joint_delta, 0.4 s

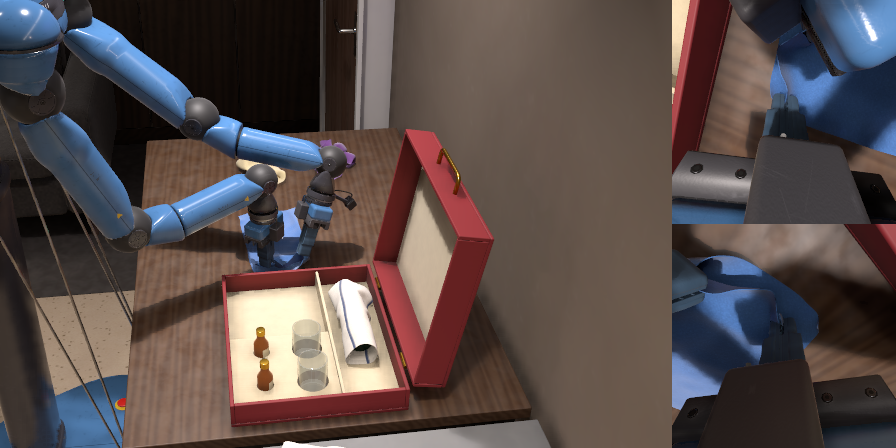R joints -28 17 82 1 -97 66, 491 10 20, 3 4 -100, -61 -79 -5, 2. L joints -15 45 36 17 -95 -156, 581 12 43, -30 -22 -93, -19 97 -16, 2. Torso joints 703. Base. Camera 420 -1666 1172, 12 84 -53, 99 -13 1

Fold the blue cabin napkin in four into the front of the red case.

R504487518500495496522 L500500500500500500498 B500500500
